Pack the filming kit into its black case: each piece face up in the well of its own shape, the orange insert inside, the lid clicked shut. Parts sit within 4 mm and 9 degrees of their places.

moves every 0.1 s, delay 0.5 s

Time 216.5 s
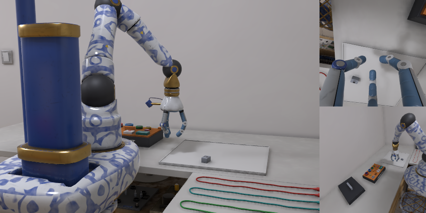C509 R518578574500600501559499580037t500473646i523513647m477513646e460461559

R526514478
R515513488500499499500e516511504
R506508495e506507504
Re501502502
hold
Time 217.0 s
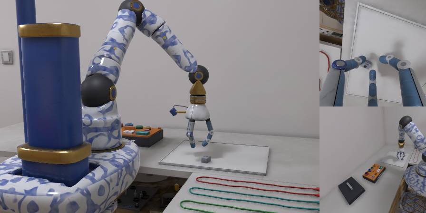C509 R540584556499600500554500584037t500473646i523513647m477513646e481466559

hold
hold
R500507499
R501513498
R501513499
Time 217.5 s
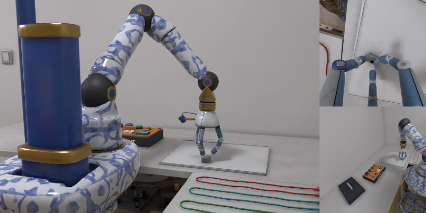C509 R545588553500600500553500585037t500473646i523513647m477513646e486469560

R500510500t500503500i497498500m502499500
R500506500t500505500i495497500m504498500
hold
Rt500505500i495497500m504498500
Rt500504500m504498500
Rt500501500i499499500m501500500
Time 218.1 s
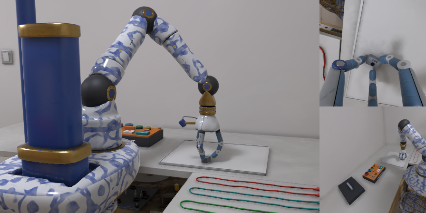C509 R545592552500600500553500585037t500473646i523513647m477513646e488471561

Rt500503498i495497497m504497498
Rt500505498i492495496m507496497
R499498500t500505498i492496496
R498492501500499500500t500506498
R495484505500497500500t500505498m507497497
R483480516500491500500
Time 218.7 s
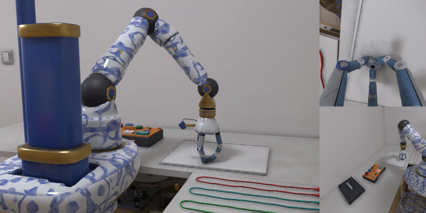C509 R545593552500600500553500585027t500479647i518511647m481511647e489472561

R470480526499483500500
R463482533499479500500
R460485536500478500500e464485496
R460489536500477500500e467488496
R459490537500477501500e471490495
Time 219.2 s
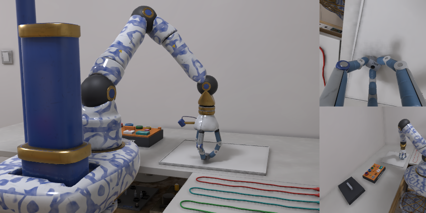C509 R544590553500600500552500586025t500480646i517510646m481511646e486470560

R460491536500477501500e474492494
R459492537500477500500e476494495
R459494538500477500500e478496497
R459494538500477501500e480498499
R459495536501477501500e483500500
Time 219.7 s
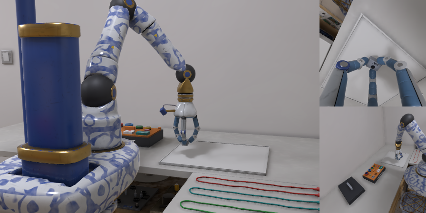C509 R522581572501600500513500599025t500480646i517510646m481511646e465460557

R459496536501477501500
R458497537500477500500
R459497538500477500500
R459498538501477501500
R459499537501477501500
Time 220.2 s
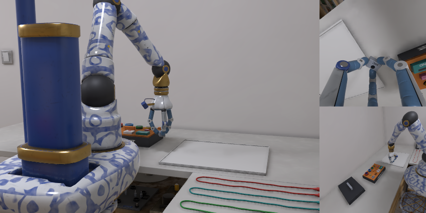C509 R499577593501600500470501595025t500480646i517510646m481511646e453458555

R459501537500477500500e485512513
R459503537500477500500e485514516
R460506536501478501500e487516517
R464509533501479501500
R474512524501485501500
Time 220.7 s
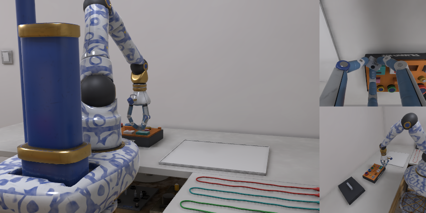C509 R479576611501600500435501576025t500480646i517510646m481511646e446460558

R486512513501492501500
R495507506501496500500
R499502502
hold
hold
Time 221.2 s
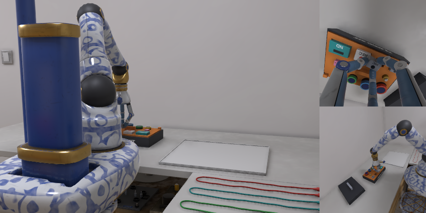C509 R455579632502600500408502540025t500480646i517510646m481511646e438470568

hold
hold
hold
R501502498500498501500
R502505497500497501500
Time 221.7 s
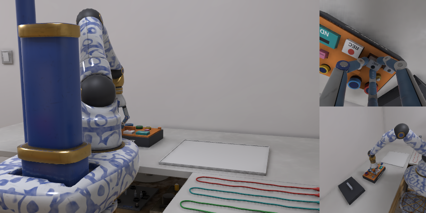C509 R453581634502600500406501535025t500480646i517510646m481511646e437471569

R501506498500498500500
R501505499
R500503500
Ri493497498m508497497
hold
hold
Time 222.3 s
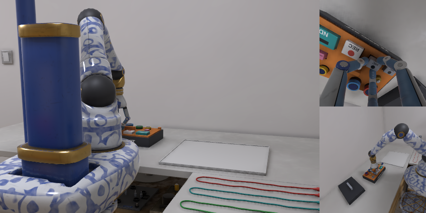C509 R453583633501600501405501532025t500480646i517510646m481511646e438472570

hold
Rt500502499i496498498m504498498
Rt500499500i500500499m500499500
Ri501501500m499500500
Rt500498500i501501500m499501500
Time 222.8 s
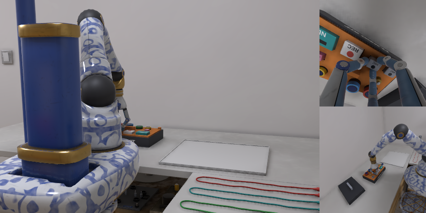C509 R453584633501600501405501532025t500480646i518510647m482511646e438472570

Rt500498500i502501500m498502500
Rt500497500i502502500m498502500
Rt500497500i503502500m497502500
Rt500497500i503502500m498501500
hold
hold
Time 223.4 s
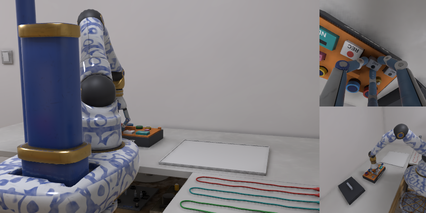C509 R453584633501600501405501532028t500478646i519511647m480512647e438472570

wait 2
R501493500
R501485500
R500482500
R500483500
R500490500
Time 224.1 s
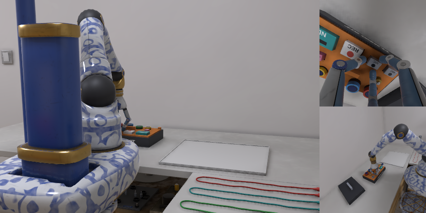C509 R453584633501600501405501532036t500474646i523513647m477514647e438472570

hold
hold
hold
B500501500
B500506500
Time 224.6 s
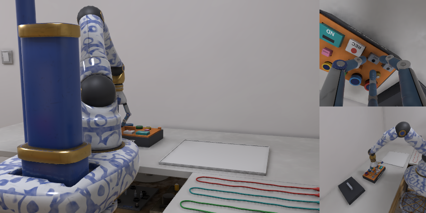C509 R453577633501600501405501532036t500474646i523513647m477514647e439469567

B500513500
B500520500
B500527500
B500532500
B500537500
B500543500
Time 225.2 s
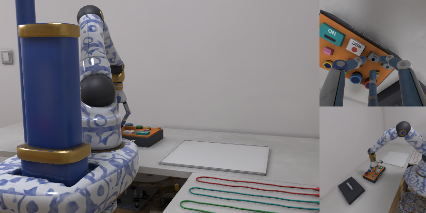C509 R452577634501600501405501532036t500474646i523513647m477514647e436469568

B500546500
B500549500
B500551500
B500551500
B500550499
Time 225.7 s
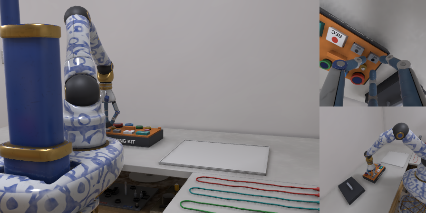C509 R436577639501600501405501532036t500474646i523513647m477514647e418469574

B500550499
B500547500
B500543500
B500539500
B500535500
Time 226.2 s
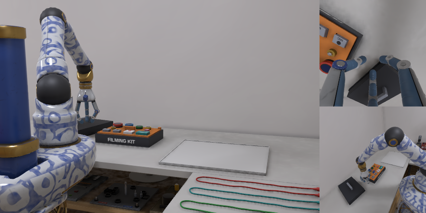C509 R410577648501600501405501532036t500474646i523513647m477514647e393469582

B500529500
B500522500
B500515500
B500508500
hold
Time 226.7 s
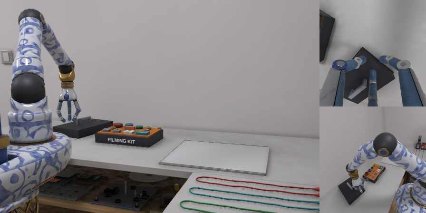C509 R388577655501600500405501532036t500474646i523513647m477514647e371469590

hold
hold
hold
R505493499500503500500t500496500i503501500m497501500
R512485497500507500500
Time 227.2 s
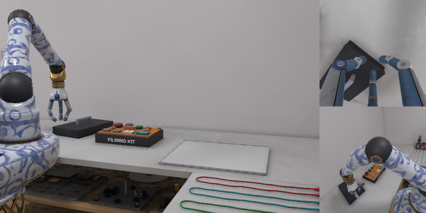C509 R379577658501600500405501532036t500474646i523513647m477514647e365469592

R527481494500516500500
R542481491500525500500
R550484489500530500500
R553488488500533500500
R554491488500534500500e512501503
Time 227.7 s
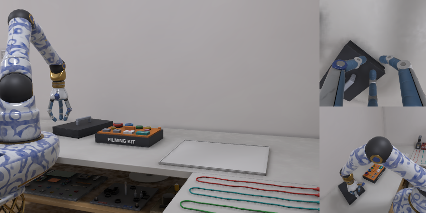C509 R380575658501600500406501534037t500473646i523514647m477514647e365468591

R554493489500533499500
R555495488500533499500
R556497488500533500500
R555498488500534500500
R555500488500534499500
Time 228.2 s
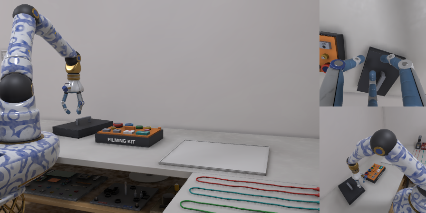C509 R402566653501600501431500573043t500470646i526514647m474515647e372464588

R553503488500532499500e521515513
R550506489501530500500e521517514
R538508492501523500500
R522509495501514499500
R510506498500506499500
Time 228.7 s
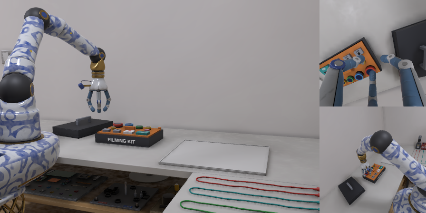C509 R435564647501600501494499600043t500470646i526514647m474515647e384469594

hold
hold
hold
hold
hold
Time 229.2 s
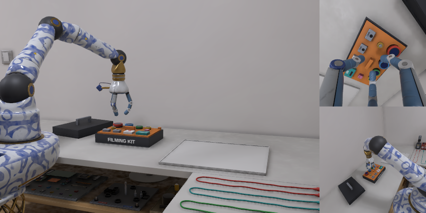C509 R455567643501600501534499594043t500470646i526514647m474515647e392475599

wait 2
R499494501500499500500
R495487504500497500500
R484486514500489500500
R473488525500481500500
R466492531500476500500
R464496533500473500500
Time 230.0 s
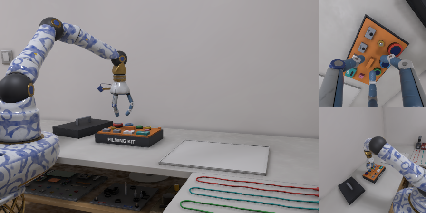C509 R455568642501600501535499594043t500470646i526514647m474515647e392476599

R464498534500473500500
R463500534500474501500e489510510
R463502534500473501500
R463503534500473501500
R464504534500474501500
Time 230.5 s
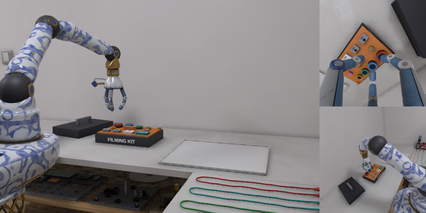C509 R443562654501600501505499600043t500470646i526514647m474515647e387474599

R464506533500474500500
R464508533501474500500
R464510533501474501500
R467514531501476501500
R471517528501479501500
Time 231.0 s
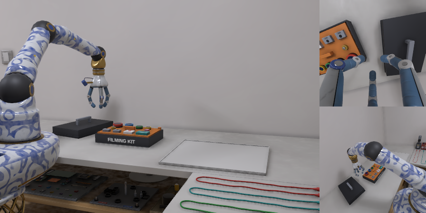C509 R422562672501600500456500590043t500470646i526514647m474515647e382481605

R480516519501486501500
R490514510501492501500
R497508503
hold
hold
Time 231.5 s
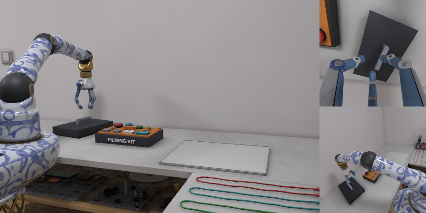C509 R403568689501600499420501560043t500470646i526514647m474515647e380496613

hold
hold
R500506501500500499500
R499512502
R499518503501500499500
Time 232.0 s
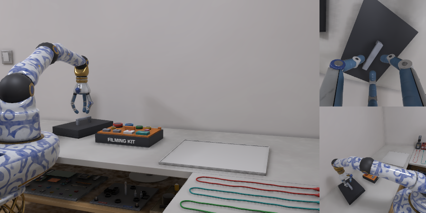C509 R399573693500600500414500551043t500470646i526514647m474515647e381500614

R499521502
R499517501
R500511500t500502500i497498500m503499500
Rt500508500i492496500m507496500
R500501500t500511500i489494500m510494500
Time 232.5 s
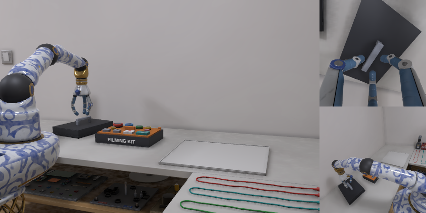C509 R398578694501600500414501551043t500470646i526514647m474515647e380502615

R500500500t500511500i494497499m506496500
Rt500505500i495497499m505497500
Rt500503498i495497497m504498497
Rt500509495i487492493m512493493
Rt500514492i481488489m518489489
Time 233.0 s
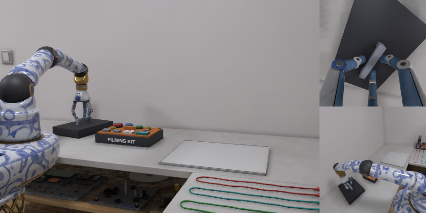C509 R398583694501600501414501551030t500477646i520511647m480512647e380504616

R500498500t500516492
R500491500t500518491i487488491m512489492
R502482499500501500500i492488493m507489494e496493496
R508470493500505500500t500517492i494488494m505489495
R516462487500510500500t500516493i495488495m504489496
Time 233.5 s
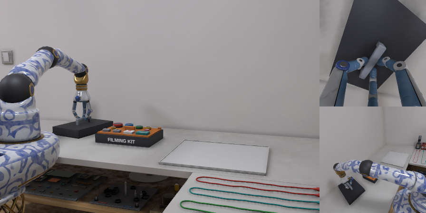C509 R398583694501600501414501551018t500480646i513509645m487509644e380504616

R527463480500516499500t500515493i489490492m509491493
R534470474500520499500
R538477470500522500500t500515493i491492493m509492494
R540481468499524500500i492492494m507493495
R540484469499524500500t500514493i493492494
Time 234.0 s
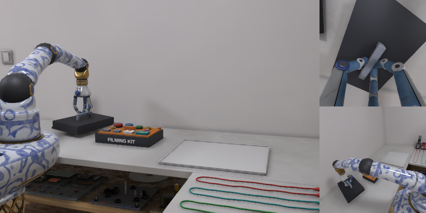C509 R402572692501600501418500557012t500479646i508508643m492508643e379497613

R541486469499524500500i494492495
R542487467500525500500e509487490
R542489467500525500500
R541491468499524499500
R542493468499524499500
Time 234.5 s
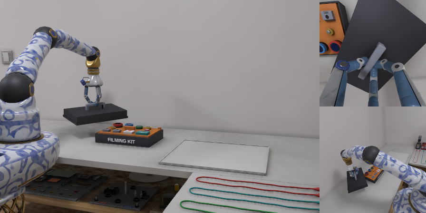C509 R422560676502600501448500585012t500479646i506508643m492508642e384482605

R542496467499525500500i493491494m506492495
R541499467500525500500
R541502468500525500500
R537506471500522500500i492492494m507493495
R526510480499515499500e510508503
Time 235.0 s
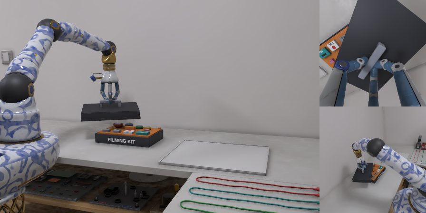C509 R443556661502600501487499599012t500479646i507508643m493508642e389477601

R514511489499508499500
R504507497500503500500
R501502499
hold
hold
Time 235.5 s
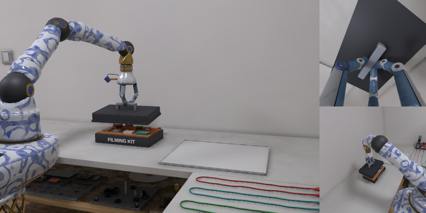C509 R466558644502600500533499595012t500479646i506508642m492508642e399477599

hold
hold
hold
hold
R499498499
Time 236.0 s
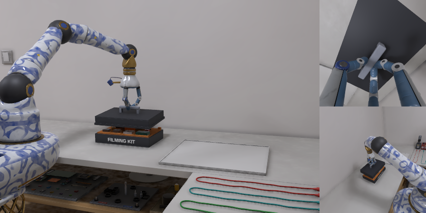C509 R467560643502600500535499594012t500479646i506508642m493508642e400478599

hold
hold
R500499500
hold
R500500500499500500500
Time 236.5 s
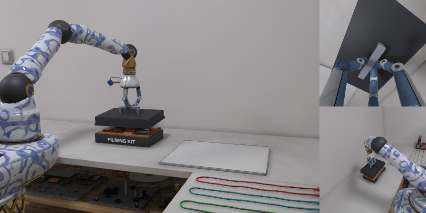C509 R467560643502600500535499594012t500479646i506508642m493508642e400478599

R500505500496499502500
R501513501494498504500
R502520501495499503500
R501523500
R499518500
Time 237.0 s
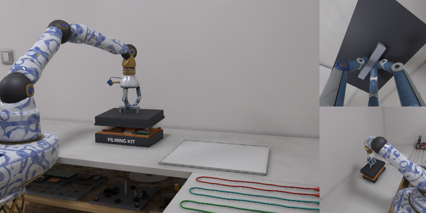C509 R467560643502600500535500594012t500479646i506508642m493508642e400478599

R500512499i493491494
R500507499
R500505499
R500505500
R500505500
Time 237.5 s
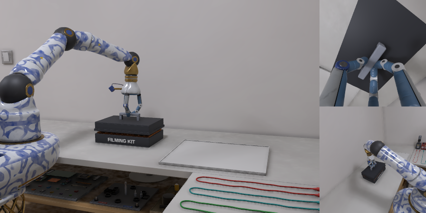C509 R467571643498600493533507594012t500479646i506508642m493508642e404486603

R500506500
R500507500t500515493i492490494m508492494
R500507500t500516493i491490494m509492494
Rt500517492i490489493m510491493
Ri490489492
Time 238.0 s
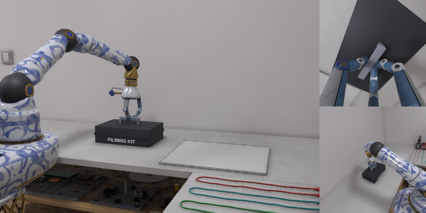C509 R467574643498600493533507594011t500479646i506508642m493508642e404487604

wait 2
R500503499
R501500499t500518492m510490493
R501497500
R500495500
hold
Rt500517492i491489492m509491493
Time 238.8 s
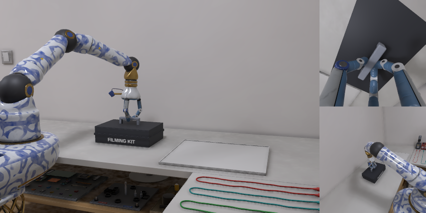C509 R467574643498600493533507594010t500480646i506508642m493508641e404487604

R501496499t500516492i492489493m508491494
Rt500515493i493490494m507492495
Rm506492495
R500498500t500514493i493490494
R500501500t500511495i495493496m504494496
